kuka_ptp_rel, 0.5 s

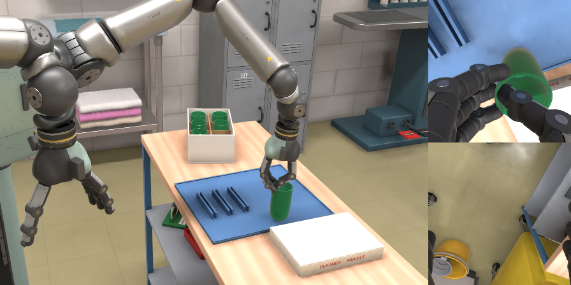R joints 130 19 -104 118 -71 32 100, 410 -35 1052, 0 0 -100, 0 100 0, 126, tips 0 -75 145, 23 74 147, 0 74 147, -23 74 147. L joints -39 129 -11 90 -37 34 -31, 426 591 859, -9 -6 -99, 83 55 -11, 0, tips 0 6 143, 23 0 143, 0 -9 147, -23 -1 143. Torso joints 688. Base. Camera 1080 -439 1569, -58 69 -44, 75 66 3

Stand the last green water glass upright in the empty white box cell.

R: PTP_REL {A1 0.00, A2 -0.12, A3 0.01, A4 -0.10, A5 -0.01, A6 0.03, A7 0.01}
L: PTP_REL {A1 18.83, A2 2.97, A3 -13.01, A4 5.36, A5 -5.33, A6 5.04, A7 -6.53}
